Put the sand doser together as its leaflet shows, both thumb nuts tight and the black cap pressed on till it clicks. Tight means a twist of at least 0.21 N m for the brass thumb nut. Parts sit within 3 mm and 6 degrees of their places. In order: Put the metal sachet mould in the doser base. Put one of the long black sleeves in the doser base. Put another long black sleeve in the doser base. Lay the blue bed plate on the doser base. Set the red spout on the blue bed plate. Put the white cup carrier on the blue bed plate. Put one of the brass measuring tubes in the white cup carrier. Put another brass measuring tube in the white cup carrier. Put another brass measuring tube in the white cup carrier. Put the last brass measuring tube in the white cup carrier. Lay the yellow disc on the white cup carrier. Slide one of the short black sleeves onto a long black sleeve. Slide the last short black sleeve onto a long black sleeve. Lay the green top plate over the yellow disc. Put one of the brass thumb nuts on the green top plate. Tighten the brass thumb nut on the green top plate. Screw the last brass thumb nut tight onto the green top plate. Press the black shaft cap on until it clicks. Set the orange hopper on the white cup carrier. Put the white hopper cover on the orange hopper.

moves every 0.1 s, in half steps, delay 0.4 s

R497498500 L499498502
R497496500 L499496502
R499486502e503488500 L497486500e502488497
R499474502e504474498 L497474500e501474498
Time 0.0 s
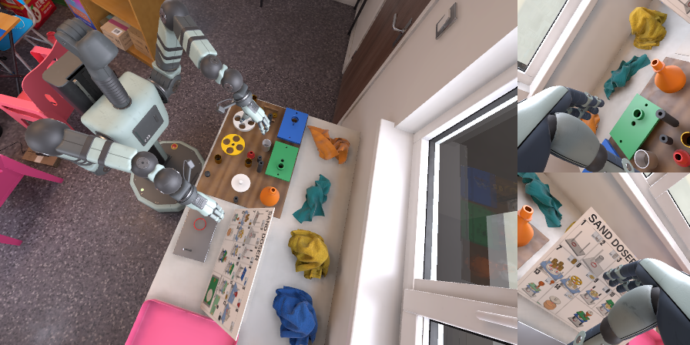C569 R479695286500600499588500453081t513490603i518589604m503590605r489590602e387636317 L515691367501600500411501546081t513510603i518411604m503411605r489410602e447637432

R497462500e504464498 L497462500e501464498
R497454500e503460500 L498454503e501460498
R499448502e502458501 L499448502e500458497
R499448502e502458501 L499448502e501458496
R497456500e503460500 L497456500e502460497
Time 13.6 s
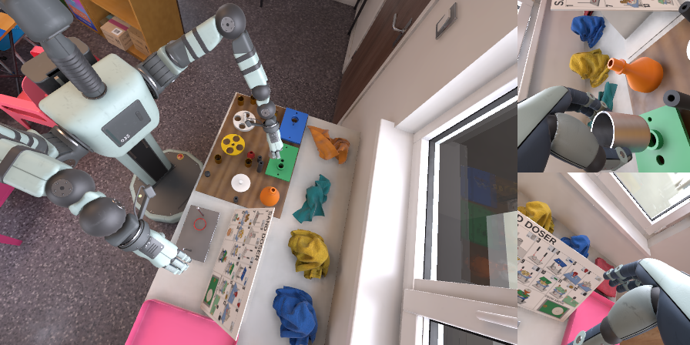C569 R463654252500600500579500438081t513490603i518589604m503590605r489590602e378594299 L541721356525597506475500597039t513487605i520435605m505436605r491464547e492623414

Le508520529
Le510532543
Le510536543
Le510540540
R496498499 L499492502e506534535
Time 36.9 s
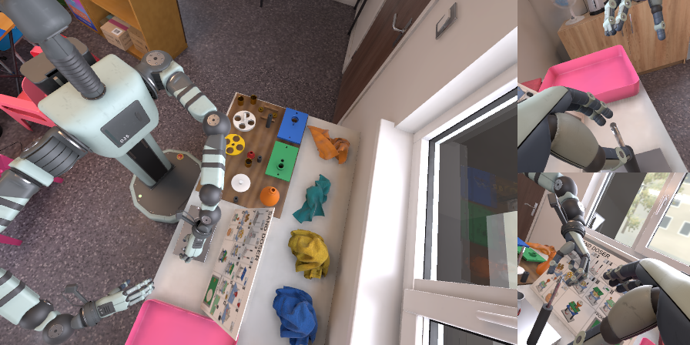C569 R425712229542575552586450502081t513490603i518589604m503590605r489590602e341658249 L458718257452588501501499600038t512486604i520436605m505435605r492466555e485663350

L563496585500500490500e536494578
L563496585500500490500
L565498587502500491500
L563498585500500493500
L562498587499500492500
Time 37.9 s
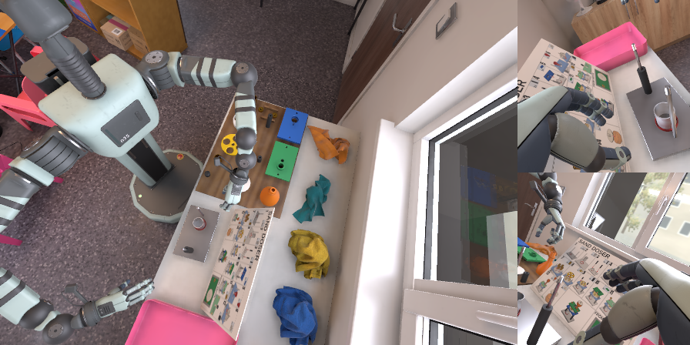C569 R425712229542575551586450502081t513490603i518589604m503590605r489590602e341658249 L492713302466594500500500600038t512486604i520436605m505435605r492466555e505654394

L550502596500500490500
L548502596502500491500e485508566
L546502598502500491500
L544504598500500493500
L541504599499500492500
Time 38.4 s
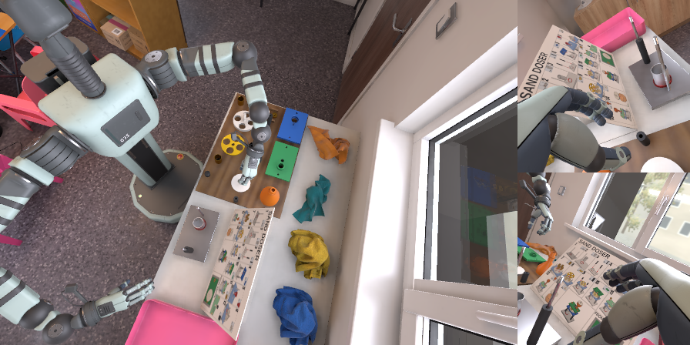C569 R425712230542575551586450502081t513490603i518589604m503590605r489590602e341658249 L507714327474597500501500600038t512486604i520436605m505435605r492466555e504653416

L538504599500500490500
L537504601502500491500
L536506602502500491500
L534506601502500491500
L534506601502500491500
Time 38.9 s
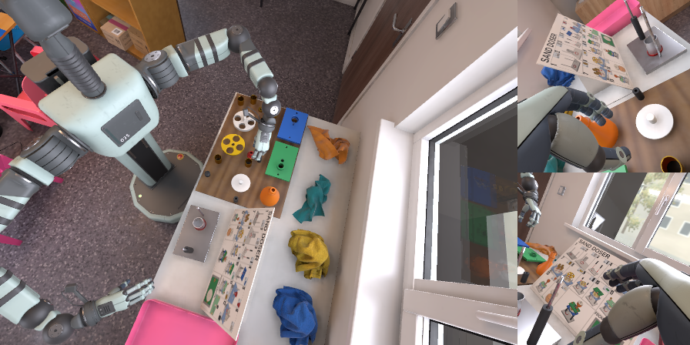C569 R425712230542575551586450502081t513490603i518589604m503590605r489590602e341658249 L520715354482598500501500600038t512486604i520436605m505435605r492466555e498656436

L533506603500500493500
L531506601499500492500
L531508601500500490500
L531514601502500491500
L529522595502500491500
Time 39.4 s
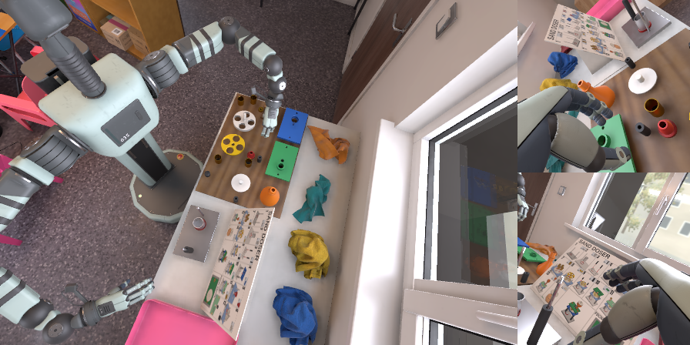C569 R425712230542575551586450502081t513490603i518589604m503590605r489590602e341658249 L530717382491600500500500600038t512486604i520436605m505435605r492466555e489659449

L523544570
L513564545501500496500
L506560522
L500544507
L497522500
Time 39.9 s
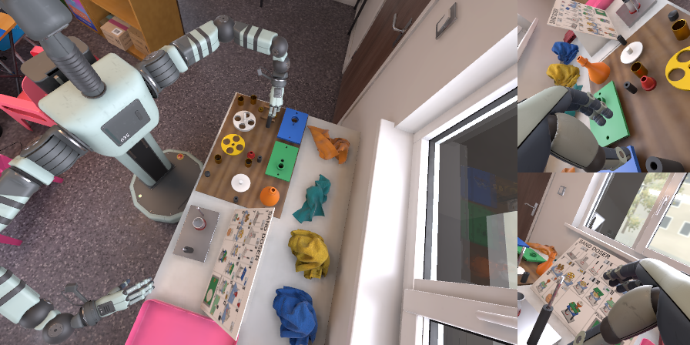C569 R425712230542575551586450502081t513490603i518589604m503590605r489590602e341658249 L539721409499600500500500600038t512486604i520436605m505435605r492466555e485663455

hold
L497500500
hold
L497502500
L498514496
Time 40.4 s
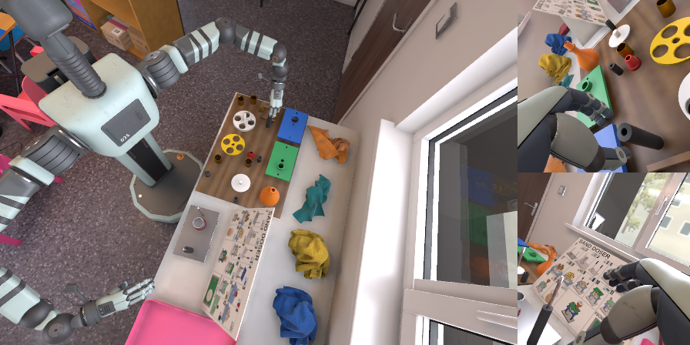C569 R425712230542575551586450502081t513490603i518589604m503590605r489590602e341658249 L541734415500600500500500600038t512486604i520436605m505435605r492466555e485665454

L498528493
L498532493500502500500
L498530496
L498528499
L497524500
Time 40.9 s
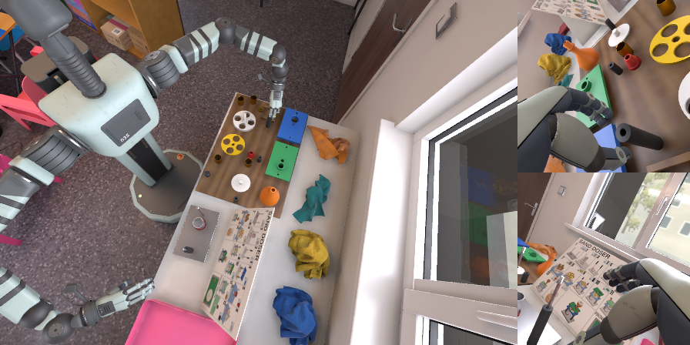C569 R425712230542575551586450502081t513490603i518589604m503590605r489590602e341658249 L541736414501600500500500600038t512486604i520436605m505435605r492466555e485665454

hold
L499502502
hold
L497500500
hold
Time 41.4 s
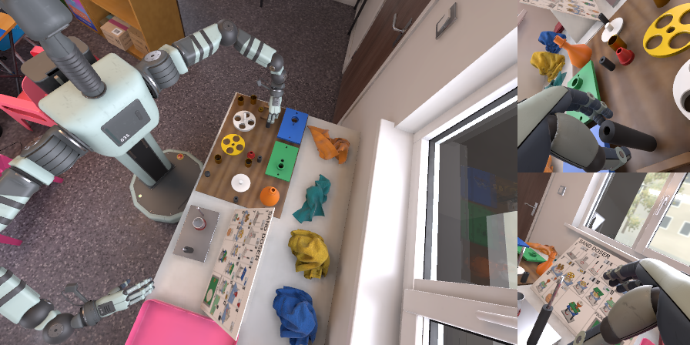C569 R425712230542575551586450502081t513490603i518589604m503590605r489590602e341658249 L541744413500600500501500600038t512486604i520436605m505435605r492466555e487666453

Lt500498500i500502500m500501500
L499498502t500495500i500505500m500504500
Lt500495500
Lt500495500i500505500m500504500
Lt500496500i500505500m500504500
Lt500496500i500505500m500504500
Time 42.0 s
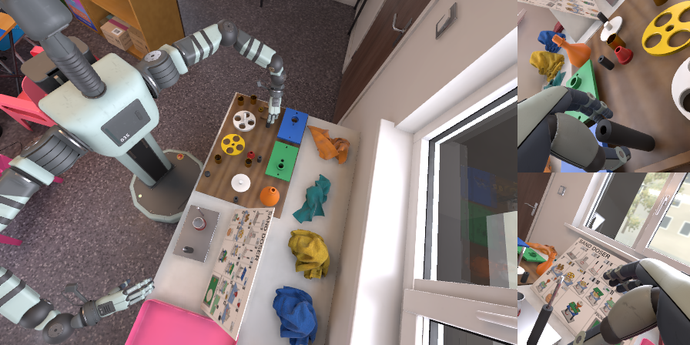C569 R425712230542575551586450502081t513490603i518589604m503590605r489590602e341658249 L541745413500600500501500600037t512485604i520437605m505436605r492466555e487666453

Lt500496500i500505500m500504500
Lt500496500i500505500m500504500
Lt500501500i500501500m500504500
Lt500501500m500504501
Li500499500m500504501
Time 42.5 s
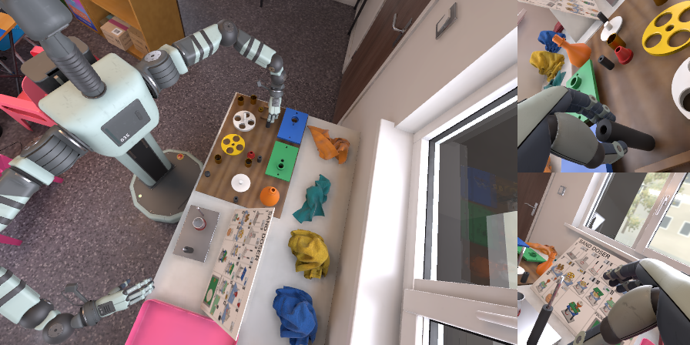C569 R425712230542575551586450502081t513490603i518589604m503590605r489590602e341658249 L541745413500600500501500600023t513479605i520444605m505442605r492466555e487666453

Lt500498500i500501500m500500499
Lt501492498i500504499m500501498
Lt501490498i499505499m500502498r500500497
L497494500t500492498
L497474500m500504499
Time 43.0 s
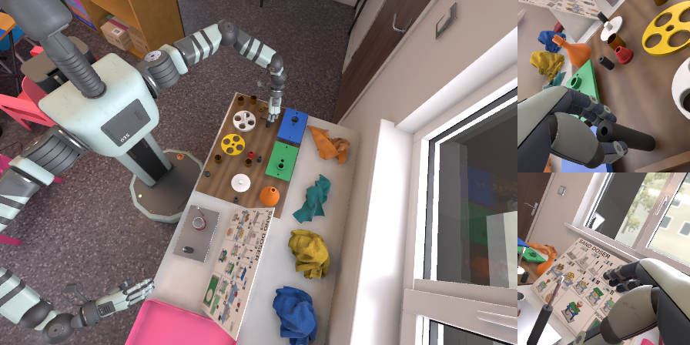C569 R425712230542575551586450502081t513490603i518589604m503590605r489590602e341658249 L541745413500600500501500600021t512480605i520445606m505447606r492466555e487666453

L496452495t500491498i499505498r500500498
L480446470t501491498r500500498
L462452441r500500498
L449458424r500500498
L443464417t501490497i499506498m500505498r500500498
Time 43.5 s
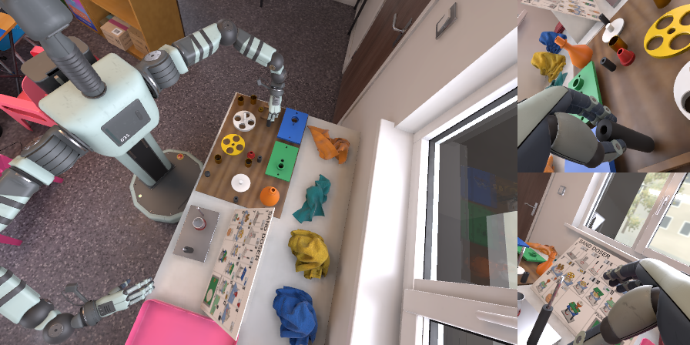C569 R425712230542575551586450502081t513490603i518589604m503590605r489590602e341658249 L541741413501600500501500600018t512477604i520446606m505446605r492466552e486665453

L442466414t501488497r500499498
L444468412r500499498
L445468413m499506498
L442466414t501488497r500499499
L442466414
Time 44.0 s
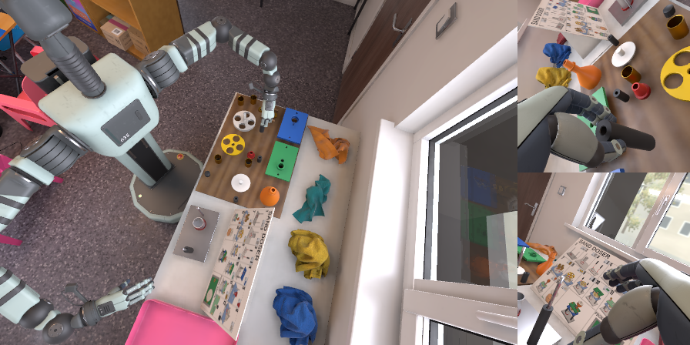C569 R425712230542575551586450502081t513490603i518589604m503590605r489590602e341658249 L529730395501600500501500600018t512477604i520447605m506447605r492466549e482667458

L444466412
L445466413e536472459
L444464415e537474451
L441464415
L442462414498500499500
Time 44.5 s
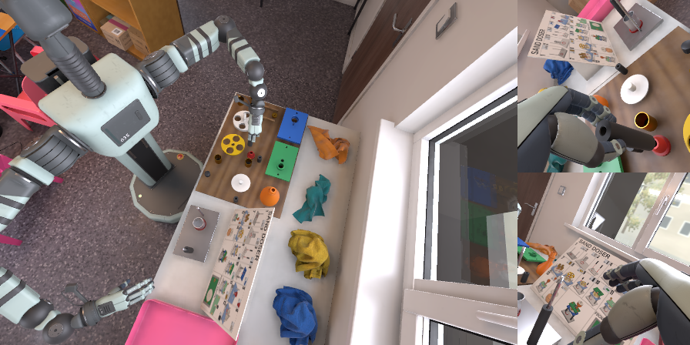C569 R425712230542575551586450502081t513490603i518589604m503590605r489590602e341658249 L514721370501600500501500600017t512477604i520447605m505447605r492464547e485663454

L444462415
L444462415
L444462415
L443460417
L444458418e508458403
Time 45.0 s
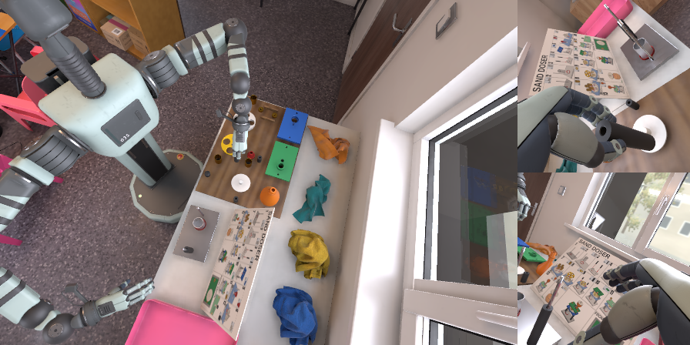C569 R425712230542575551586450502081t513490603i518589604m503590605r489590602e341658249 L499711346501600500501500600017t512477604i520447605m505447605r492464547e495653439

L446460419
L443460417
L444460418
L444458418
L446462422e472474411
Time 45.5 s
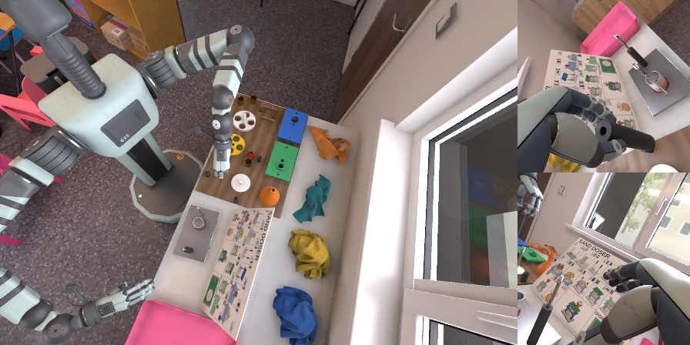C569 R425712230542575551586450502081t513490603i518589604m503590605r489590602e341658249 L484701322501600501501499600017t512477604i520447605m505447605r492464547e501640414

L452480431497500500500
L461500445
L480520470
L495532494
L499524504
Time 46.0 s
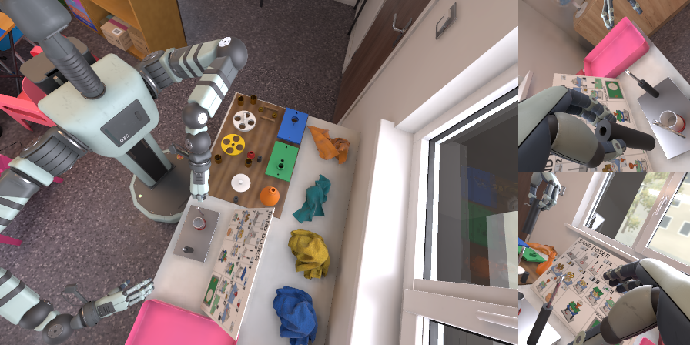C569 R425712229542575551586450502081t513490603i518589604m503590605r489590602e341658249 L469690299501600501501499600017t512477604i520447605m505447605r492464547e495629388

hold
hold
hold
hold
hold
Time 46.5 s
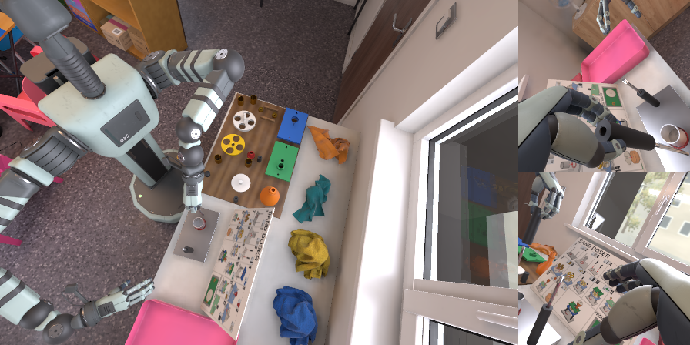C569 R425712230542575551586450502081t513490603i518589604m503590605r489590602e341658249 L466696293501600500501500600017t512477604i520447605m505447605r492464547e493630378

L499508504503500500500
L498516503506500499500
L499516502
L499512502
L499518504
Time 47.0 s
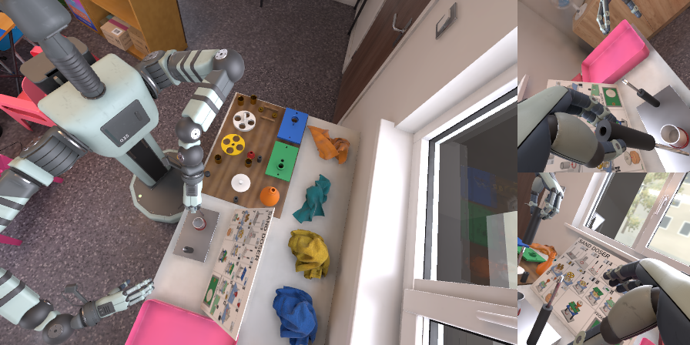C569 R425712229542575551586450502081t513490603i518589604m503590605r489590602e341658249 L466696293501600500501500600017t512477604i520447605m505447605r492464547e493630378

L499526504
L499536504
L499544504t500488497e511534488
L500544503500500507500e515540494
L502540501500500513500e516538499
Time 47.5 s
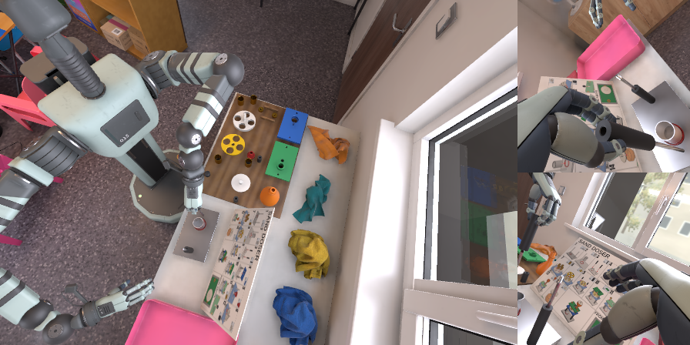C569 R425712229542575551586450502081t513490603i518589604m503590605r489590602e341658249 L466701293502600503501497600017t512477604i520447605m505447605r492464547e493632376

L502534504500500517500
L504528505498500519500
L505524504498500519500
L503524502500500520500
L502526504500500520500
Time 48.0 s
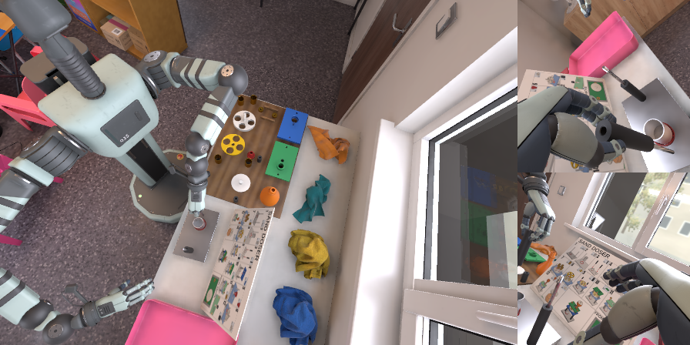C569 R425712229542575551586450502081t513490603i518589604m503590605r489590602e341658249 L465713293495600503501497600017t512477604i520447605m505447605r492464547e496640375

L503528502500500520500
L503528502500500520500
L504528505500498520500
L504526505500498520500
L503526502500500520500
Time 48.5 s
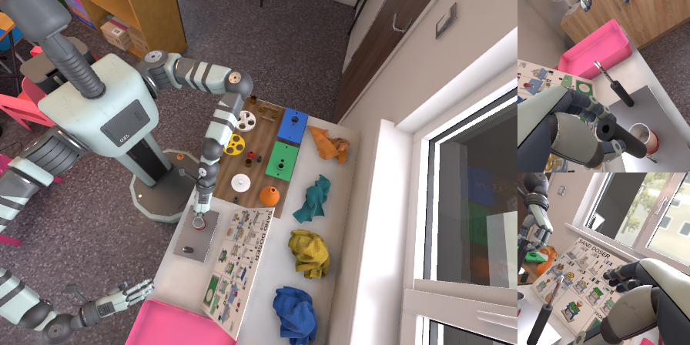C569 R425712229542575551586450502081t513490603i518589604m503590605r489590602e341658249 L466720293477597502502498600018t512477604i520447605m505447605r492464547e500650378

L503528502500500520500
L502530504500500517500
L502536504499500512500
L500540503500500507500
L499542504e498536493
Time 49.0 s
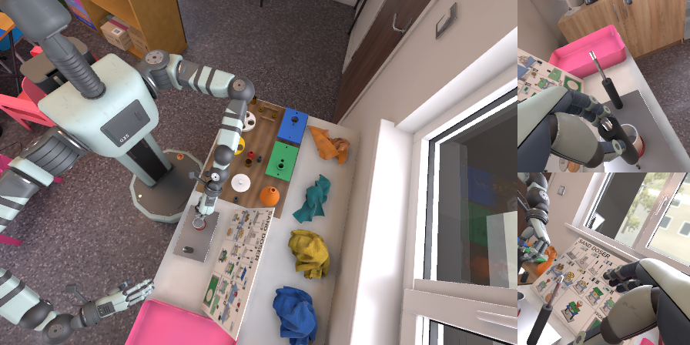C569 R425712229542575551586450502081t513490603i518589604m503590605r489590602e341658249 L466728293459591502502498600018t512477604i520447605m505447605r492464547e503659380

L499544504
L499542504
L499536504
L499520504
hold
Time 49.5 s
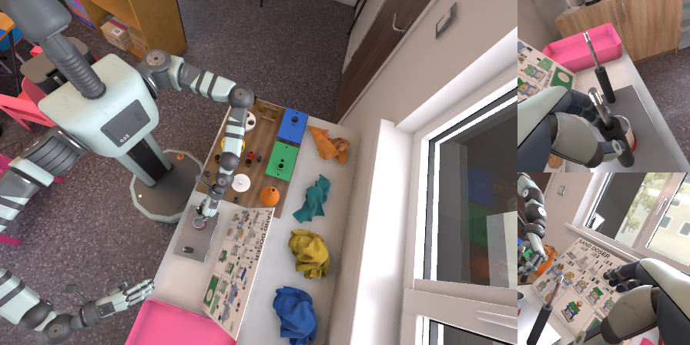C569 R425712229542575551586450502081t513490603i518589604m503590605r489590602e341658249 L466738293451587502502498600018t511477604i520446605m505447605r492464547e503668380

hold
hold
Lt501491497i500505499m500504498
Lt500497500i500502500m500501500
Lt500501500i500499500m500499500
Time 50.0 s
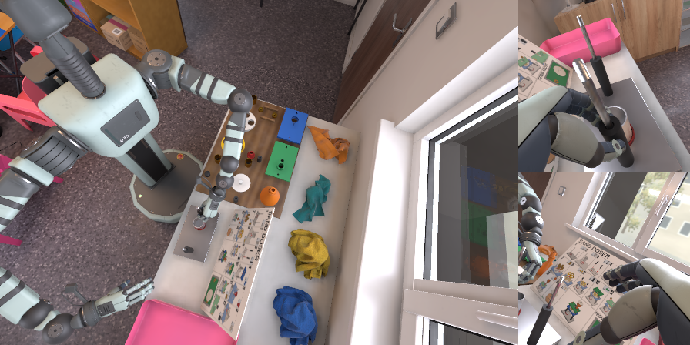C569 R425712230542575551586450502081t513490603i518589604m503590605r489590602e341658249 L466744293451587502502499600018t512477604i520447605m505447605r492464547e502672379

hold
Lt500501500i499499500m500499500
Lt500501500i499499500m500499500
Lt500503500i500497500m500497500
Lt500505500i500493500m500493500r500501502
Lm500492500r500501504
Lt501503500i500496500m500495501r500501504
Li500499500m501499501r500501505
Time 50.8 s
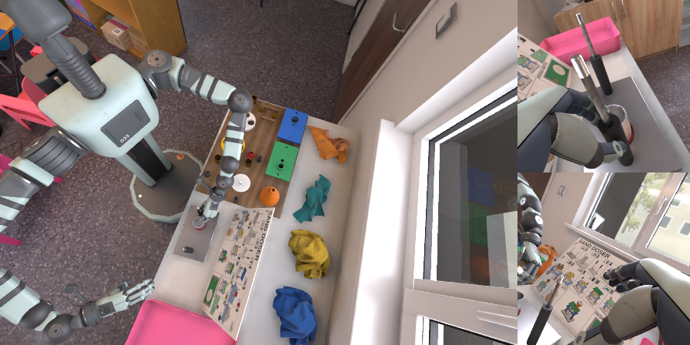C569 R425712229542575551586450502081t513490603i518589604m503590605r489590602e341658249 L466745293451587502502498600022t512479605i520444605m505445605r492464547e502673379

Lr500501504
L500494503r500501503
L500476503r500500502
L499452502
L500428500
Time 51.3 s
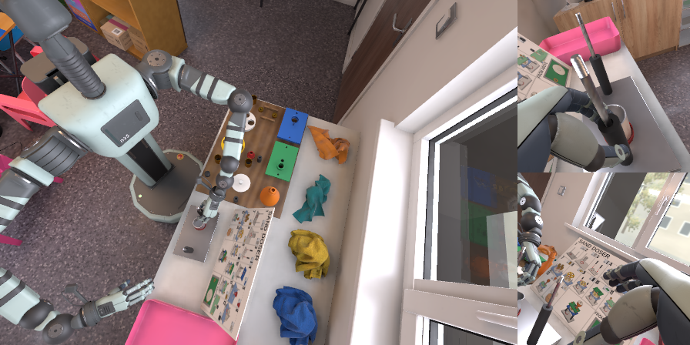C569 R425712229542575551586450502081t513490603i518589604m503590605r489590602e341658249 L466745293451587502502498600033t512484604i520438605m505437605r492466552e502673379

L502412501
L500408503e503454512
L500416503
L500434503
L499452502
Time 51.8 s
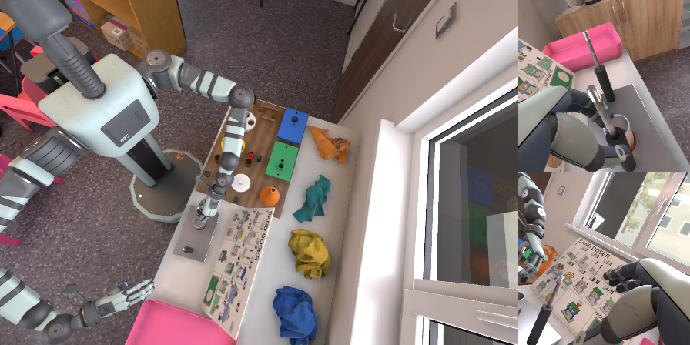C569 R425712229542575551586450502081t513490603i518589604m503590605r489590602e341658249 L466735293451587502502499600033t513484604i520438605m506438606r492466555e503667381

L499476502
hold
hold
hold
Lt500503501i500496501m500498500r500500501
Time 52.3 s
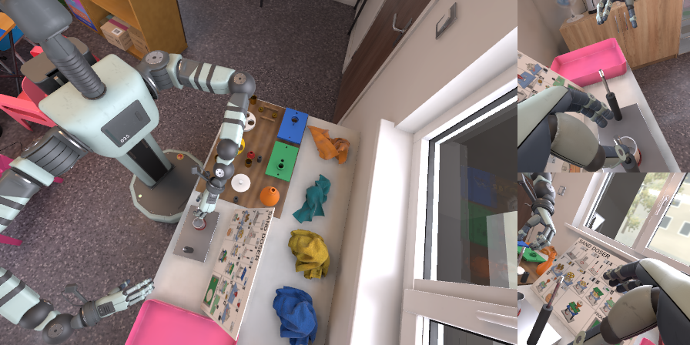C569 R425712230542575552586450502081t513490603i518589604m503590605r489590602e341658249 L466715293452588502502499600033t513484604i520438605m506438606r492466555e503656383

Lt500511502i500488502m499491501r500502511
Lt500520500i499479500m499482501r499490535
Lt500522498i498479498m498477500r498463545
Lt500517497m498481498r498448534
Lt500509498i499493498m499489498r499457513
Lr500475500
Lr500488498
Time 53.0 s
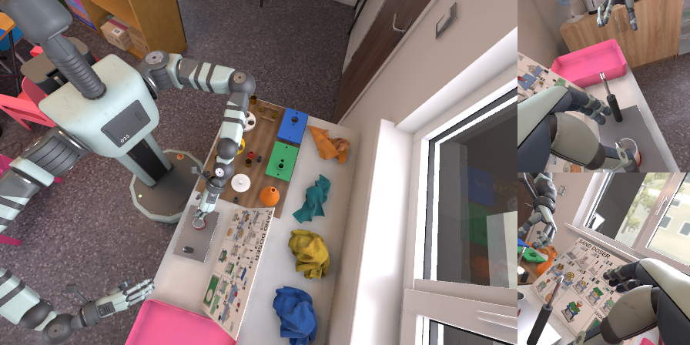C569 R425712229542575551586450502081t513490603i518589604m503590605r489590602e341658249 L466715293452587502502498600054t513494606i520426607m505429607r491468569e503655383

L502496504t500499500i500501500m500502500r500496499
L512490514501496498500t500496501i500503501
L525486529502492497500t500499500i500501500
L544498548505486496500
L561514566506482495500t500501500
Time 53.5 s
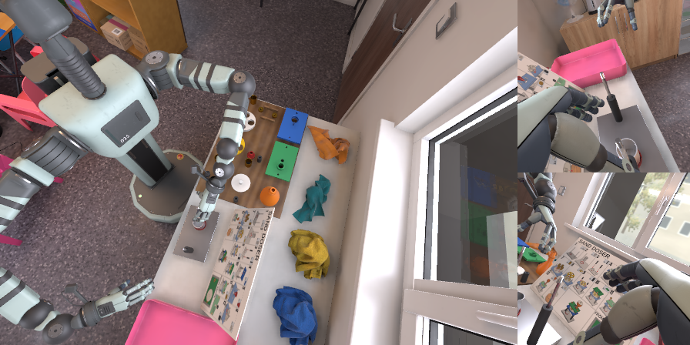C569 R425712229542575551586450502081t513490603i518589604m503590605r489590602e341658249 L466715293452587502502498600081t512510603i518411604m503411605r490412603e503655383

L570520573506480495500e510506570
L572522574509480494500e506510565
L572524577509478494500
L571522576508478493500
L571522576508480493500
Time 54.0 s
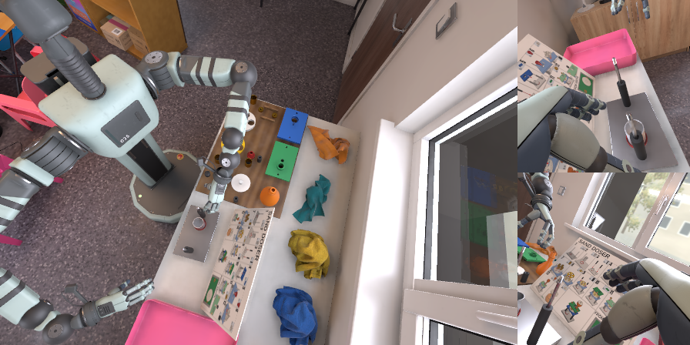C569 R425712229542575552586450502081t513490603i518589604m503590605r489590602e341658249 L475715302454589500491495600081t513509604i518416606m503413605r490412602e505653394

L572522574510480493500
L572520574510478493500
L572520574508478493500
L572520577508478493500e488516549
L571520576509478494500
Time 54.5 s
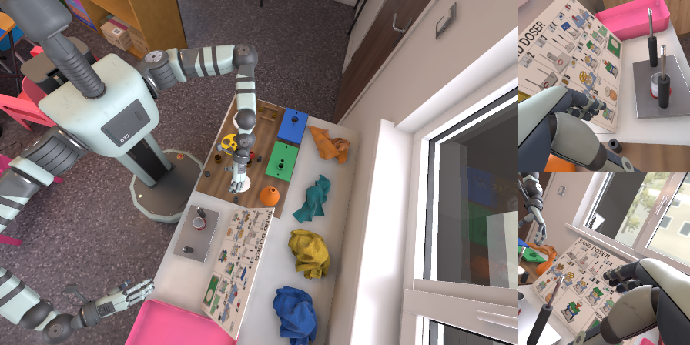C569 R425712230542575551586450502081t513490603i518589604m503590605r489590602e341658249 L495721323459591498471489595081t513509604i518416606m503413605r490412602e505655414

L572520574509480494500
L572520574509480492500
L572518574509478492500
L571518576508478493500
L572516574508478493500
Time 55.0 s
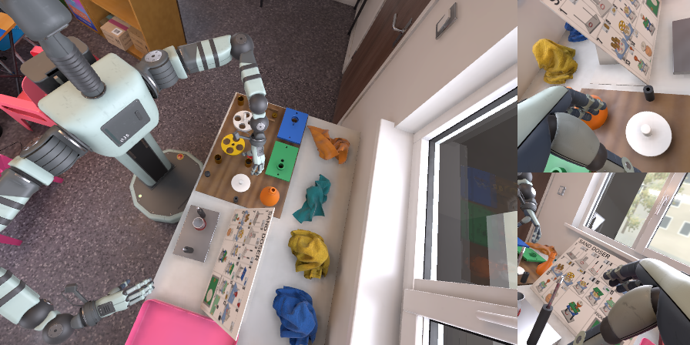C569 R425712230542575551586450502081t513490603i518589604m503590605r489590602e341658249 L516727343464593498451483585081t513509604i518416606m503413605r490412602e501657428

L573516575510478493500
L572516574509478492500
L572516574508478493500
L570516573508478493500e502512497
L572516574510478493500
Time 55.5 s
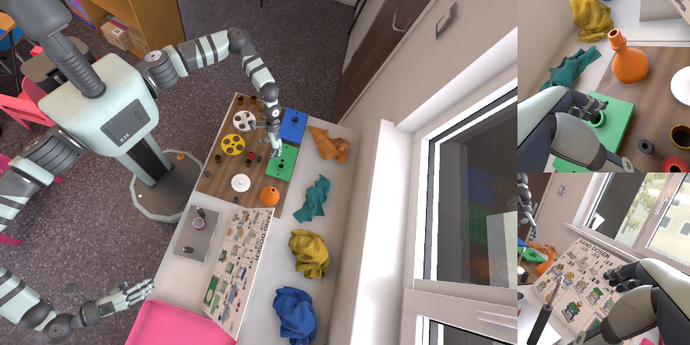C569 R425712230542575551586450502081t513490603i518589604m503590605r489590602e341658249 L536733364471596498433481572081t513509604i518416606m503413605r490412602e498658436

L571516576510478493500
L570512573508478493500
L570514573508478493500
L571514571509478492500
L564518568508480493500
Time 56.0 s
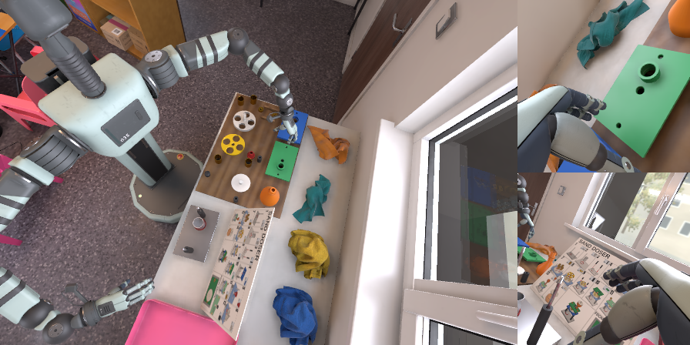C569 R425712230542575551586450502081t513490603i518589604m503590605r489590602e341658249 L556737384476597501419480554081t513509604i518416606m503413605r490412602e498660437

L555520559508484493500
L535526537504490495500
L514530515502494497500
L501520506501498498500
hold
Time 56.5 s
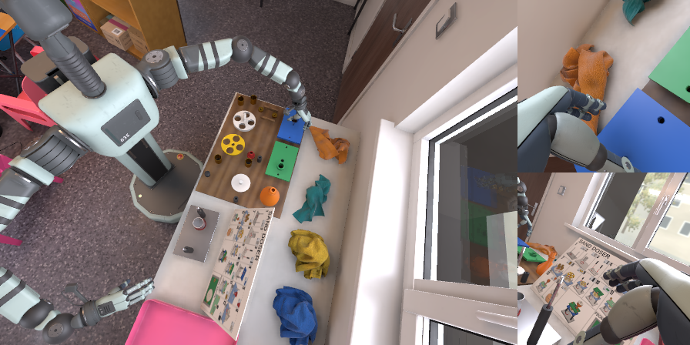C569 R425712230542575551586450502081t513490603i518589604m503590605r489590602e341658249 L576742404481598503408481535081t513509604i518416606m503413605r490412602e501663429

hold
L497498500
hold
hold
L496498499
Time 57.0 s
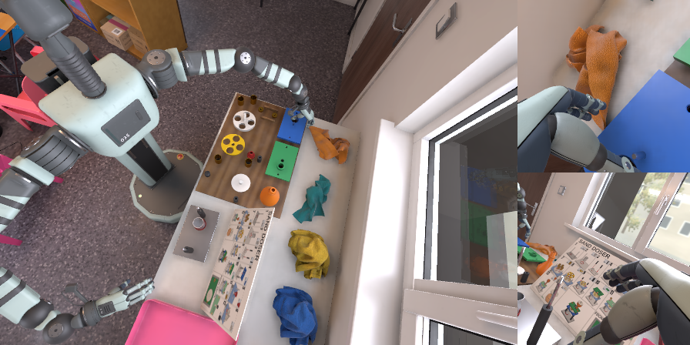C569 R425712230542575551586450502081t513490603i518589604m503590605r489590602e341658249 L581748409483598505406482530081t513509604i518416606m503413605r490412602e503668423

L497498498
hold
hold
hold
L496514505
L497530508
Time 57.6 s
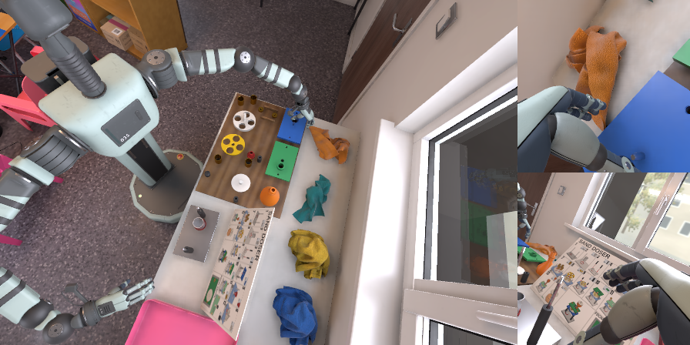C569 R425712230542575551586450502081t513490603i518589604m503590605r489590602e341658249 L581748409483598505406483530081t513509604i518416606m503413605r490412602e503668424

L498534506
L499530502500502497500
L497526500
L496520502
L496512502
hold
